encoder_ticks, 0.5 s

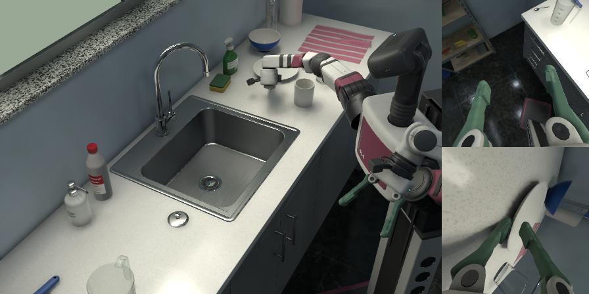R joints -15 80 51 -149 62 3, 137 -808 936, -33 -77 -55, -21 -50 84, 17. L joints 44 135 127 -64 79 68, 300 296 1283, 61 23 -76, 45 -89 9, 100. Torso joints 780. Camera 780 993 2163, -17 -75 -64, -97 25 -3
1872,2960,2627,355,2755,2085,17,2548,3580,3496,1323,2944,2817,100,780

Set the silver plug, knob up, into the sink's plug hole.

1852,2970,2674,360,2783,2115,18,2549,3579,3496,1322,2947,2817,100,780
